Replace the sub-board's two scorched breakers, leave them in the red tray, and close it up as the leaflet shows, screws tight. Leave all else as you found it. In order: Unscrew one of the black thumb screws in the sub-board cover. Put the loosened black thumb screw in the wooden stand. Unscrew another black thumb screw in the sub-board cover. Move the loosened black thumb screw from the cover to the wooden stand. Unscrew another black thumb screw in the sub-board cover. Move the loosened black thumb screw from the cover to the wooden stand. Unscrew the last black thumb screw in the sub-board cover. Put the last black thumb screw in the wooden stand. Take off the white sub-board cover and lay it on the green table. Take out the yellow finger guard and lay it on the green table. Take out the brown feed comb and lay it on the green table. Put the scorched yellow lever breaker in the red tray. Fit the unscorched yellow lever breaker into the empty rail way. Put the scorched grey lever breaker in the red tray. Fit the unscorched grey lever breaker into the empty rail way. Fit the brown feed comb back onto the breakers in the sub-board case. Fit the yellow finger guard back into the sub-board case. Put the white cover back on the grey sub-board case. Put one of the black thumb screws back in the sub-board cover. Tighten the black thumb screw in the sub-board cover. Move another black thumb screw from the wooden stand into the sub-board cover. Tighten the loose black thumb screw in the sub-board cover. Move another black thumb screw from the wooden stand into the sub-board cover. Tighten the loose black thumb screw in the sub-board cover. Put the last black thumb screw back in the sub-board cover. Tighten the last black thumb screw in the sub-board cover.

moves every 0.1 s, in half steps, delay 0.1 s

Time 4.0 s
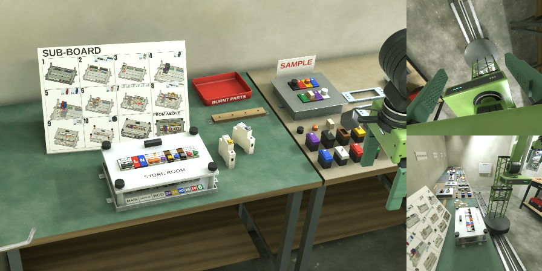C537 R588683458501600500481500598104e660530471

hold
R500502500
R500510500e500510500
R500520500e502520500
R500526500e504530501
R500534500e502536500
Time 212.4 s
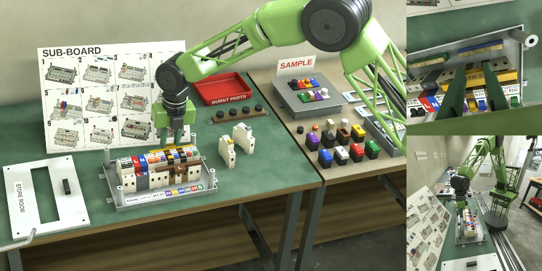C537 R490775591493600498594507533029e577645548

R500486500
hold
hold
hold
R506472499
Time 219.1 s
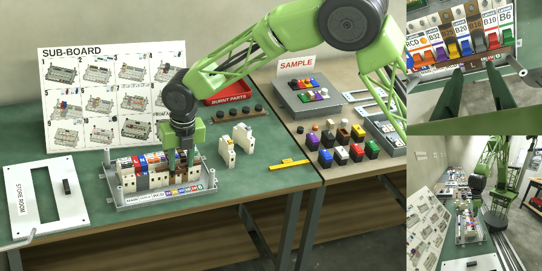C537 R499773567500600500595500533039e581635533

R498522502
R500518500500500500475
R500516500
R500516500
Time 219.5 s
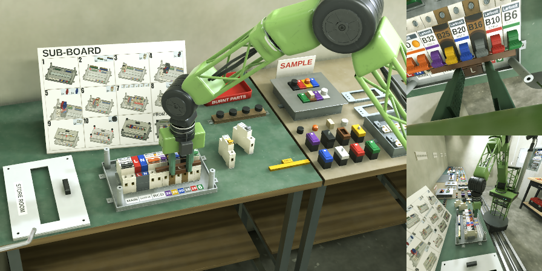C537 R499777567500600500595500533030e579637534

hold
R500514500
hold
hold
R500508500497500505500
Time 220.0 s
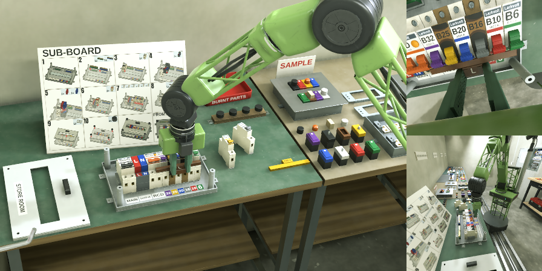C537 R499777567499600500595500533029e579637534

R498504500496500509500
R498502500496500509500
R498500500498500510500
R498496500498500510500
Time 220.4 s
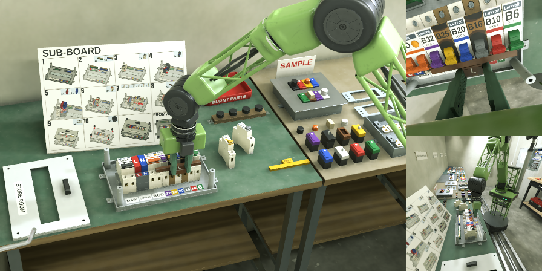C537 R499777566497600499595503532029e580636535

R498488500
R498480500
R500476500500500502500
R500488502
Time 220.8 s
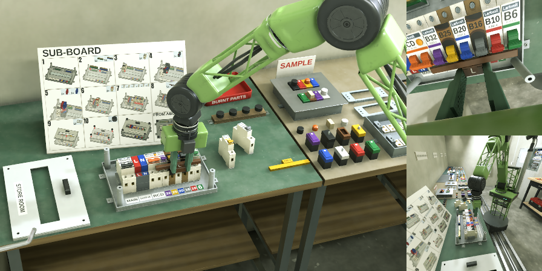C537 R498774566493600498594507532029e583634534

R500496500500500498500
hold
R500500500
R502496500
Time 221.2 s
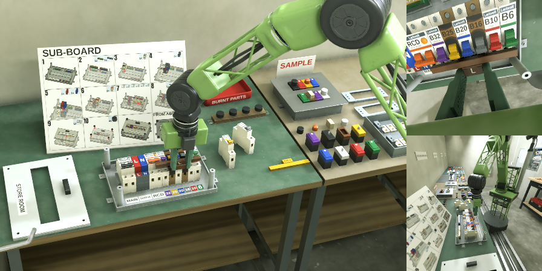C537 R498773566494600498594506532029e583634534

R504470501
R512444501
R542436505
R569446511
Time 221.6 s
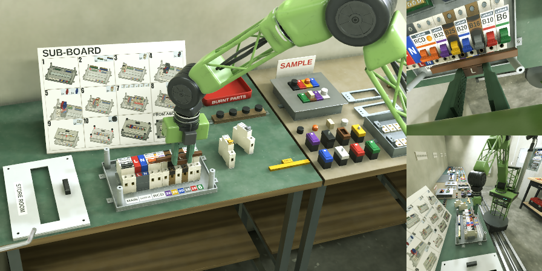C537 R500767567494600498594506532029e586631533

R591474514500498498500
R601504515
R603522517
R603526517
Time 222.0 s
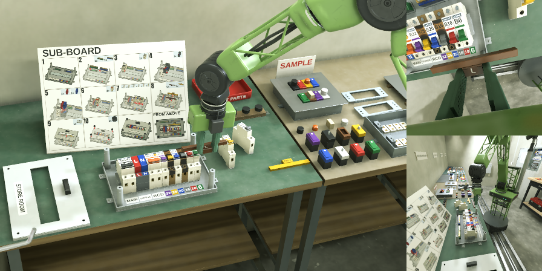C537 R521762570494600499594506533029e603620533

R595540513
R588554511
R569574511502500498500
R549586509
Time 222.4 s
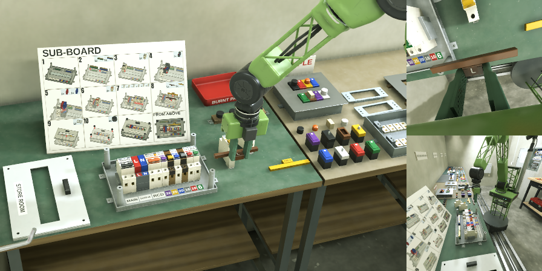C537 R542772573494600499594506533029e607619538

R528584504
R512568501
R502546500
R500526500
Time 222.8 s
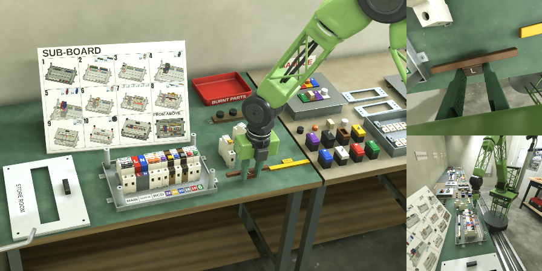C537 R547789574495600500594505533029e599626544

R500510500
hold
hold
R500500500
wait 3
R500500500500500500510
R500500500500500500507
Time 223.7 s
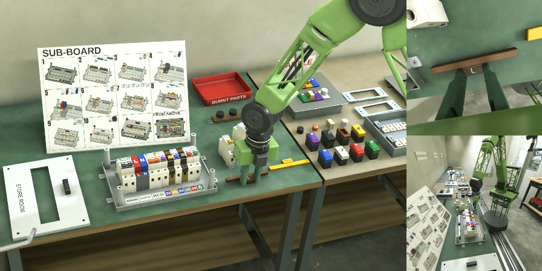C537 R547791574495600500594505533029e599627545

hold
hold
hold
hold
R500476500498496500500
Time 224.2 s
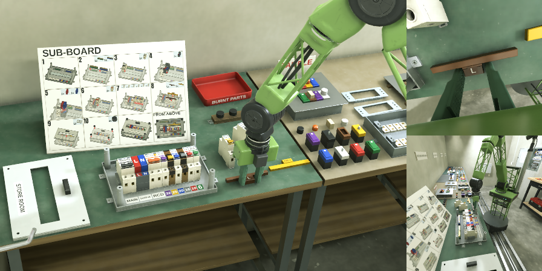C537 R547791574495600500594505533036e599627545

R500450498495488497504
R495426495489470493500
R482416496484452490505
R466418496483442486500
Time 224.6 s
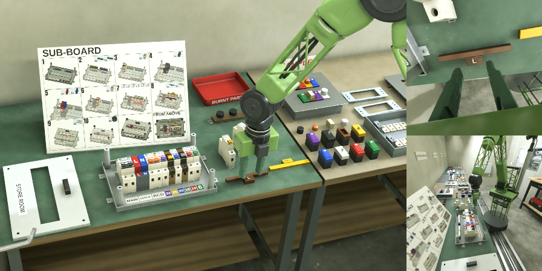C537 R546778573499600493587504548042e605621541

R449428499483438484503
R432446501484440482500
R421460503488444481500
R413474505492448480500
